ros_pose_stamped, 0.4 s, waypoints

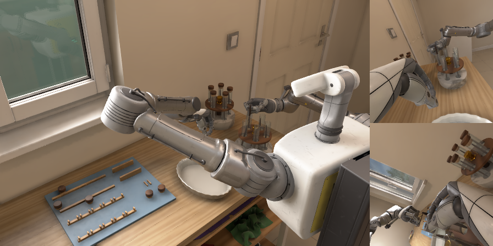R 545 -153 1050, -39 91 16, 90 42 -16, 0, tips 18 42 122, 20 60 123, 7 48 70, -11 45 62. L 506 87 1024, -20 -31 -93, -50 85 -18, 0, tips 19 -45 122, 19 -58 123, 7 -48 73, -11 -45 65. Base. Camera -424 741 1799, 73 -42 -54, -51 -86 -1
right_pose: {position: {x: 0.5450, y: -0.1527, z: 1.0497}, orientation: {x: -0.398, y: -0.513, z: -0.365, w: 0.667}}
right_gripper: {position: 0.0000}
right_thumb: {thumb_x: 0.0183, thumb_y: 0.0423, thumb_z: 0.1222}
right_index: {index_x: 0.0195, index_y: 0.0604, index_z: 0.1234}
right_middle: {middle_x: 0.0070, middle_y: 0.0479, middle_z: 0.0696}
right_ring: {ring_x: -0.0107, ring_y: 0.0454, ring_z: 0.0616}
left_pose: {position: {x: 0.5061, y: 0.0873, z: 1.0241}, orientation: {x: 0.242, y: -0.952, z: 0.131, w: 0.136}}
left_gripper: {position: 0.0000}
left_thumb: {thumb_x: 0.0188, thumb_y: -0.0451, thumb_z: 0.1217}
left_index: {index_x: 0.0194, index_y: -0.0585, index_z: 0.1229}
left_middle: {middle_x: 0.0073, middle_y: -0.0476, middle_z: 0.0732}
left_ring: {ring_x: -0.0106, ring_y: -0.0445, ring_z: 0.0652}
base: {forward: 0.0000, left: 0.0000, turn_left: 0.000}

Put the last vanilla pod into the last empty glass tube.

right_pose: {position: {x: 0.5451, y: -0.1524, z: 1.0424}, orientation: {x: -0.399, y: -0.514, z: -0.364, w: 0.666}}
right_thumb: {thumb_x: 0.0192, thumb_y: 0.0471, thumb_z: 0.1205}
right_index: {index_x: 0.0201, index_y: 0.0560, index_z: 0.1214}
right_middle: {middle_x: 0.0071, middle_y: 0.0479, middle_z: 0.0696}
right_ring: {ring_x: -0.0107, ring_y: 0.0451, ring_z: 0.0621}
left_pose: {position: {x: 0.5063, y: 0.0873, z: 1.0246}, orientation: {x: 0.242, y: -0.952, z: 0.131, w: 0.136}}
left_gripper: {position: 0.0003}
left_thumb: {thumb_x: 0.0187, thumb_y: -0.0476, thumb_z: 0.1208}
left_index: {index_x: 0.0194, index_y: -0.0566, index_z: 0.1216}
left_middle: {middle_x: 0.0071, middle_y: -0.0471, middle_z: 0.0734}
left_ring: {ring_x: -0.0105, ring_y: -0.0446, ring_z: 0.0645}
base: {forward: 0.0004, left: 0.0000, turn_left: -0.001}
